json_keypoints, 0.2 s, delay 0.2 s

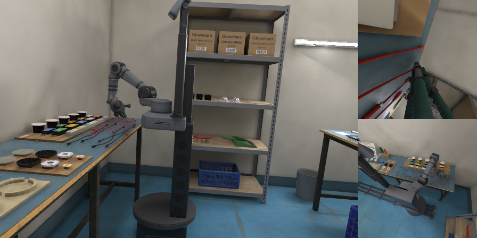R 431 -442 794, -7 -86 -51, 84 -32 43, 14. Base. Camera -154 1601 1124, 6 -99 -16, -100 -7 6
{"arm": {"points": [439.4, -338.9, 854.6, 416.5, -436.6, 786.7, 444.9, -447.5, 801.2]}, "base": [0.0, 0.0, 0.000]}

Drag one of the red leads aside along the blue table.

{"arm": {"points": [440.2, -393.9, 842.2, 428.3, -494.9, 777.8, 445.5, -500.5, 786.5]}, "base": [-0.1, 0.1, 0.000]}
